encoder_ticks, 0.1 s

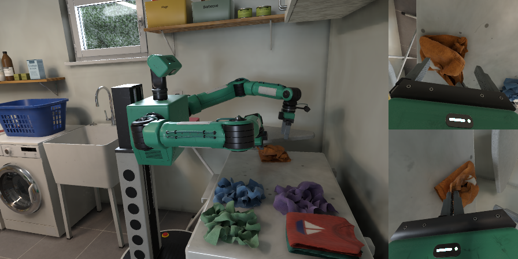R joints 95 19 -98 107 -100 46 -78, 534 130 85, 19 59 -78, 8 79 61, 3. L joints 106 33 -104 81 112 -91 -131, 650 187 136, -14 -5 -99, 6 -100 4, 101. Torso joints 554. Base. Camera 531 -1210 551, -24 93 -26, 97 24 -6
3132,2261,934,3262,909,2571,1155,3,3258,2421,865,2969,3323,1015,561,101,554,0,0,2048

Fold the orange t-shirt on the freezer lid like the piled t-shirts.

3132,2261,934,3262,908,2570,1154,0,3257,2412,869,2984,3316,1018,574,101,554,0,0,2048
